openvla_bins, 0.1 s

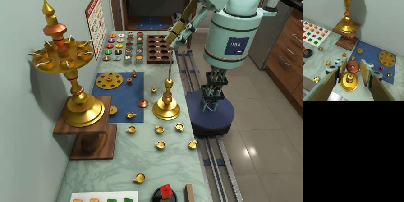R 86 -232 716, -59 70 40, -33 -66 67, 43. Camera 726, 1 -71 -70

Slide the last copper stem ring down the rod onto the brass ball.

127 130 131 128 129 127 48
